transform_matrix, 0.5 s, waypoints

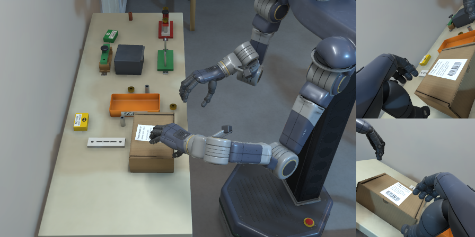R 435 21 158, 47 24 -85, 88 -4 48, 60, tips 15 9 124, 21 84 125, 4 84 125, -12 85 122, -27 86 109. L 571 194 153, 27 -37 -89, -48 75 -46, 61, tips 15 -9 124, 21 -85 125, 4 -85 125, -13 -85 121, -26 -83 111. Base. Camera 765 1081 1140, -18 -70 -69, -97 25 0
right matrix: -0.076 0.879 0.472 0.435 0.970 -0.045 0.239 0.021 0.231 0.475 -0.849 0.158; gripper: 0.060; thumb: 0.015 0.009 0.124; index: 0.021 0.084 0.125; middle: 0.004 0.084 0.125; ring: -0.012 0.085 0.122; little: -0.027 0.086 0.109
left matrix: -0.838 -0.476 0.269 0.571 -0.546 0.749 -0.375 0.194 -0.023 -0.460 -0.887 0.153; gripper: 0.061; thumb: 0.015 -0.009 0.124; index: 0.021 -0.085 0.125; middle: 0.004 -0.085 0.125; ring: -0.013 -0.085 0.121; little: -0.026 -0.083 0.111
base: 0.000 0.000 0.000

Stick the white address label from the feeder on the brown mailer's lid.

done
